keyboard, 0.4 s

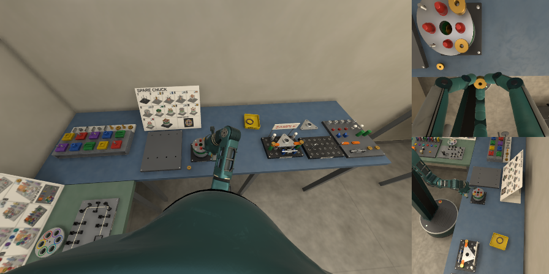R 39 700 379, 1 100 1, 89 0 -45, 19, tips 0 -18 151, 15 9 151, -16 9 152. Base. Head 8 54. Camera 837, 0 81 58, 100 0 0

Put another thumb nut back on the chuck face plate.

> a74 r5 w45 q12 x15
